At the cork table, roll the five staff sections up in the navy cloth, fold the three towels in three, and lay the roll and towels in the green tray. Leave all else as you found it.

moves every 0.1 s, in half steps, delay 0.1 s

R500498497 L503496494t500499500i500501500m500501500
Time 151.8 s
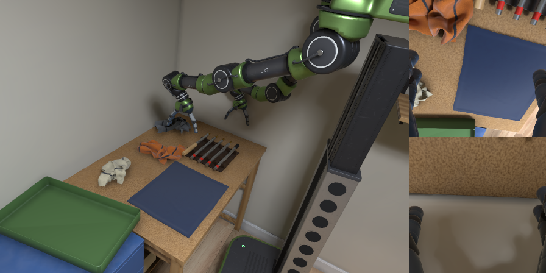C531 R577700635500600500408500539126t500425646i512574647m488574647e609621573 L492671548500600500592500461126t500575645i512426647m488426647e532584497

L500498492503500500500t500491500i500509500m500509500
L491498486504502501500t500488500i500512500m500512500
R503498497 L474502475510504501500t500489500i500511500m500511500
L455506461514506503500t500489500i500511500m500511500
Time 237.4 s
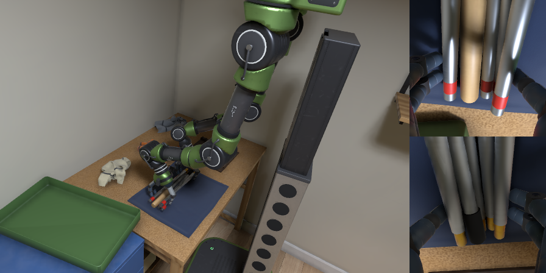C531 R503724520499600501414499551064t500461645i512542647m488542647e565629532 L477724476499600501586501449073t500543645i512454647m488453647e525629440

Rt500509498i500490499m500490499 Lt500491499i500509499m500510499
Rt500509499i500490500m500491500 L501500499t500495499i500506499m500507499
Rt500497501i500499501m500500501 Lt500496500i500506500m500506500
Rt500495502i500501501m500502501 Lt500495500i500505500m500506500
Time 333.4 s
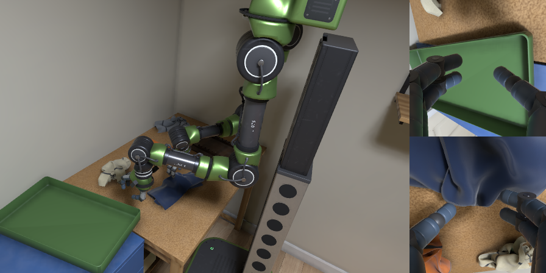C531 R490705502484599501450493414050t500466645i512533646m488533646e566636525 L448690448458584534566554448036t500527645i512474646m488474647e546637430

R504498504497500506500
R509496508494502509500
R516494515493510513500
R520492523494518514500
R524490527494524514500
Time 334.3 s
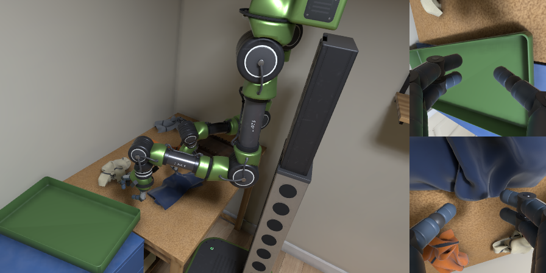C531 R494703508472596499437481424050t500466645i512533646m488533646e577638531 L448690448458584534566554448036t500527645i512474646m488474647e546637430

R527492530494536511500
R526494528493538510500
R526496525493538510500
R526498525492538509500
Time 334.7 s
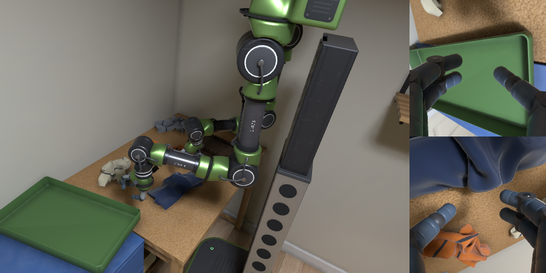C531 R498701513465594502424473441050t500466645i512533646m488533646e584638534 L448690448458584534566554448036t500527645i512474646m488474647e546637430

R524498524492536506500
R523498523490536504500
R524498521490538504500
R524500521492538503500
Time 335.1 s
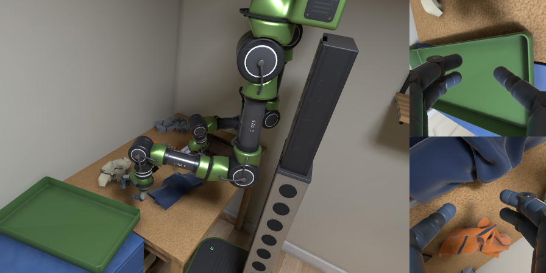C531 R502701518462592506414467460050t500466645i512533646m488533646e589637535 L448690448458584534566554448036t500527645i512474646m488474647e546637430

R523500520490538501500
R523500520490538501500
R523500520490538501500
R521500518492538500500
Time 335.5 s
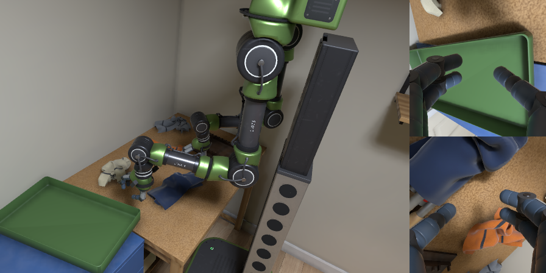C531 R506701521463592509408464483050t500466645i512533646m488533646e593637536 L448690448458584534566554448036t500527645i512474646m488474647e546637430

R521500518492536497500
R520502517492536497500
R520502517492536497500
R518502515493536496500
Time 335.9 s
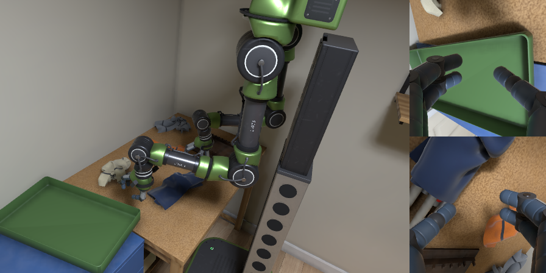C531 R509701525466593512407465505050t500466645i512533646m488533646e596636536 L448690448458584534566554448036t500527645i512474646m488474647e546637430

R518502515493536496500
R518502513493532496500
R517504511496528496500
R513502507497522497500
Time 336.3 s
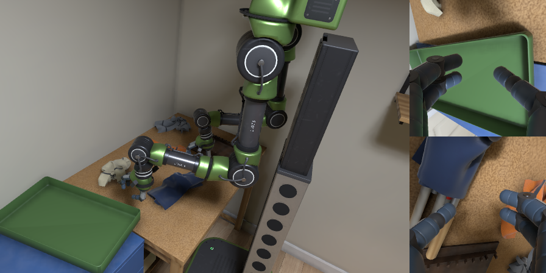C531 R513702527471595515410468528050t500466645i512533646m488533646e598636534 L448690448458584534566554448036t500527645i512474646m488474647e546637430

R509502506497514500500
R506500503497508500500
hold
hold
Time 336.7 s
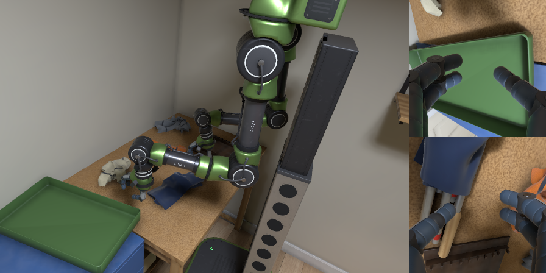C531 R514702528473595516412469536050t500466645i512533646m488533646e599636534 L448690448458584534566554448036t500527645i512474646m488474647e546637430

hold
L507500504
L513500510497502500500
L526502520494502500500
L537504531490504499500
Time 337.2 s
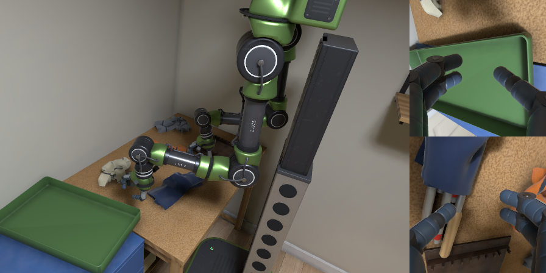C531 R514702528474595515412470537050t500466645i512533646m488533646e599636534 L449690448458584533566554448036t500527645i512474646m488474647e547637430

L548508539487504499500
L557510545486506497500
L561512546486506497500
L562512548486506497500
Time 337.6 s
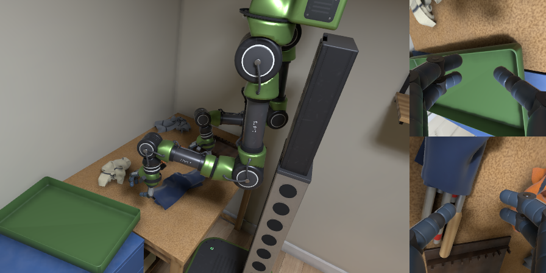C531 R514702528474595515412470537050t500466645i512533646m488533646e599636534 L456692454459587528565549443036t500527645i512474646m488474647e551637427

L561514546487506496500
L561516546489508494500
L562518545490508490500
L561518544490508490500
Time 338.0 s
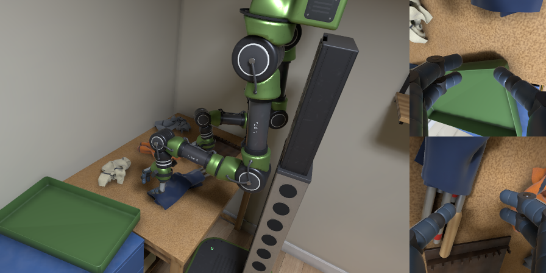C531 R514702528473595515412470537050t500466645i512533646m488533646e599636534 L467694462462590522564543436036t500527645i512474646m488474647e554636423

L557518539493508490500
L551516534494508494500
L538512524
L527508515500504497500
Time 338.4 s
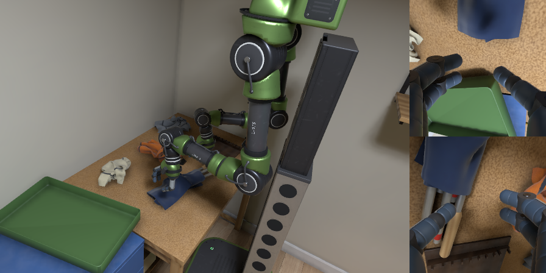C531 R514702528473595515412470537050t500466645i512533646m488533646e599636534 L477698470468593519563536431036t500527645i512474646m488474647e553636419

L514504508
hold
hold
L503500500
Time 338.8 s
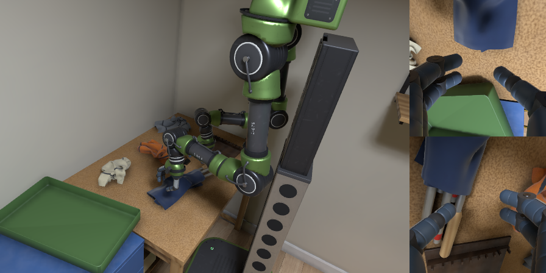C531 R514702528473595515412470537050t500466645i512533646m488533646e599636534 L480699471469593519562535430036t500527645i512474646m488474647e553636419

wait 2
R506500503500502500500t500491500i500509500m500509500
R513500507499504499500t500483500i500517500m500517500
R526502517497508497500t500476500i500524500m500524500
R537504525494512497500t500482500i500519500m500519500
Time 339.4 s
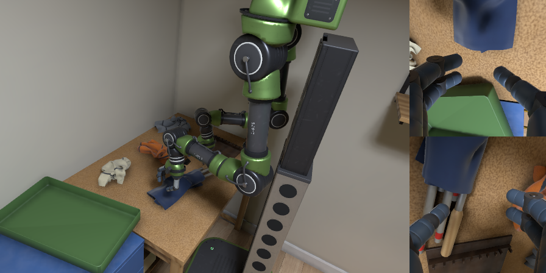C531 R515703529474595515412470538073t500454646i512544647m488544647e599636534 L480699471469593519562535430036t500527645i512474646m488474647e553636418

R548508534491516494500t500489500
R555512538490520493500
R558516538490522493500
R557520536490522493500
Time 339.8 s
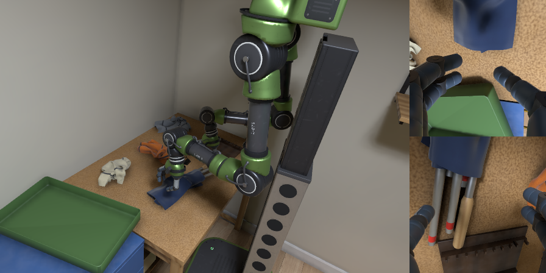C531 R524705536479597512416476549103t500439646i512559647m488559647e606634530 L480699471469593519562535430036t500527645i512474646m488474647e553636418

R554522537490522493500
R552526535490522493500
R552530535491522492500
R552536535493522490500
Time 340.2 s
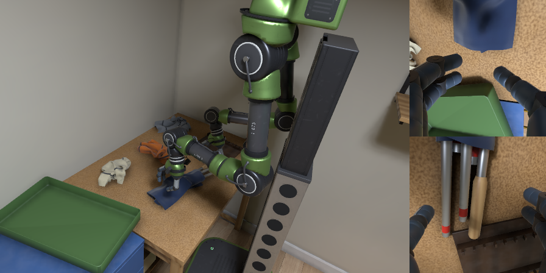C531 R532708541484598509422482560103t500439646i512559647m488559647e609633526 L480699471469593519562535430036t500527645i512474646m488474647e553636418

R550542535494520489500
R545548531493520487500
R533552524493518487500
R521556515493516487500
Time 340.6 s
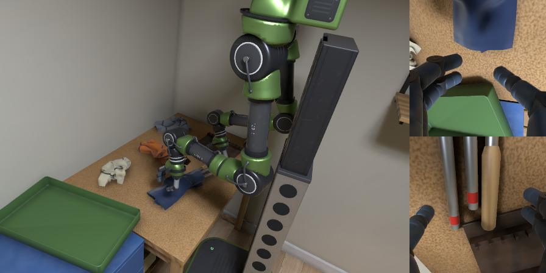C531 R541716547492599505429490570103t500439646i512559647m488559647e608633520 L480699471469593519562535430036t500527645i512474646m488474647e553636418

R511556508494510489500
R504554504494504492500
R501542501
R500530500
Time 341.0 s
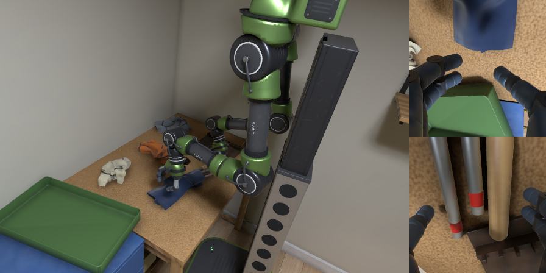C531 R543725548498600502433497574103t500439646i512559647m488559647e601635521 L480699471469593519562535430036t500527645i512474646m488474647e553636418

hold
R501506499
R501500499500500500500
hold
hold
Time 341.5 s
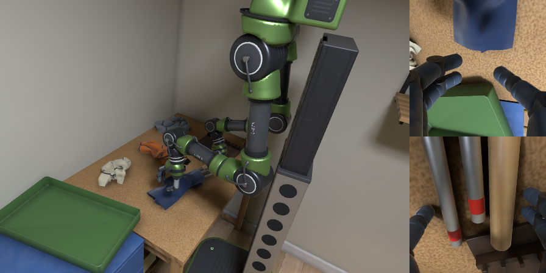C531 R543728548498600501433498574103t500439646i512559647m488559647e600635522 L480699471469593519562535430036t500527645i512474646m488474647e553636418

hold
hold
hold
R500500500
R499500499
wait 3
Rt500503500i500496500m500496500
Rt500511500i500488500m500488500
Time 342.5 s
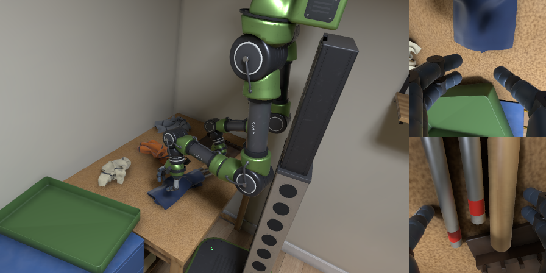C531 R543728548499600501433498574102t500440646i512559647m488559647e599635522 L480699471469593519562535430036t500527645i512474646m488474647e553636418

Rt500511500
Rt500511500i500488500m500488500
Rt500511500i500488500m500488500
Rt500511500i500488500m500488500
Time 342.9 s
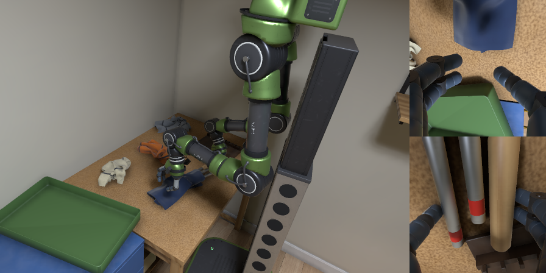C531 R543728548499600501433498574074t500453646i512544647m488544647e599635522 L480699471469593519562535430036t500527645i512474646m488474647e553636418

Rt500499500i500488500m500488500
Rt500502500i500501500m500501500
Rt500507499i500501499m500500499
Rt500513498i500497499m500497499
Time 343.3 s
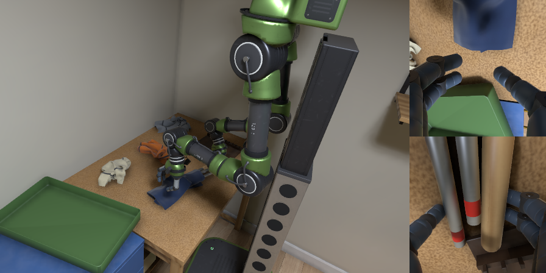C531 R543728548499600501433498574066t500454646i512538647m488537647e599635522 L480699471469593519562535430036t500527645i512474646m488474647e553636418

Rt500513498i500494499
Rt500515498i500488499m500490499
Rt500513499i500487499m500490499
Rt500512499i500488499m500490499
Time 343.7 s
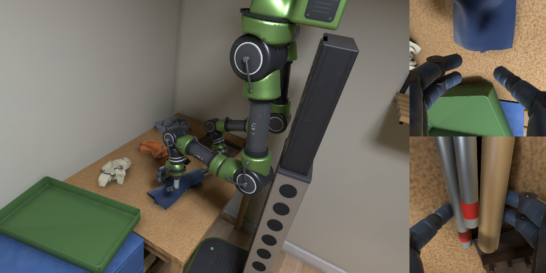C531 R543728548499600501433498574048t500465644i512532646m488530646e599635522 L480699471469593519562535430036t500527645i512474646m488474647e553636418

Rt500499501i500502501m500504501
Rt500497502i500505501
Rt500496502i500507501
Ri500505500
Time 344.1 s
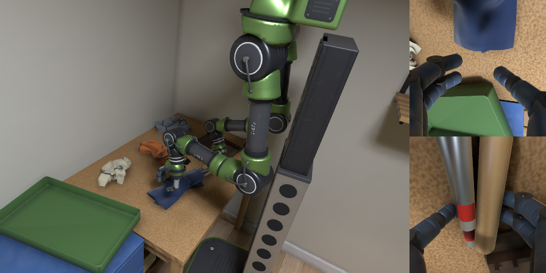C531 R542728548498600501433498574047t500467646i512531647m488530646e599635522 L480699471469593519562535430036t500527645i512474646m488474647e553636418

Ri500502500
Rt500501499i500499500
hold
Ri500498500
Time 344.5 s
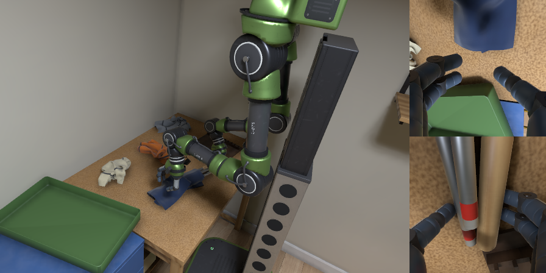C531 R542728548498600501433498574049t500466646i512534647m488532646e599635522 L480699471469593519562535430036t500527645i512474646m488474647e553636418

hold
hold
R500498497i500498499
R499498496
R494496492i500498499
